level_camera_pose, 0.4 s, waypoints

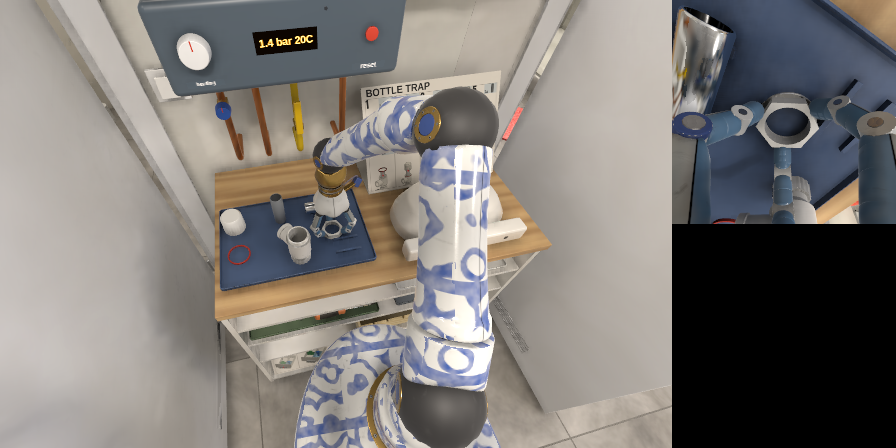R -12 691 517, 0 100 0, 21 0 -98, 47, tips 0 -29 146, 30 17 146, -29 15 146. Base. Camera 713, 0 80 61, 100 0 0
R497673379500600500521500402047t500500500i500500500m500500500 B500500500

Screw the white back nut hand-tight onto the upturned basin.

R497668379500600502519502402033t500519492i472485487m528487486
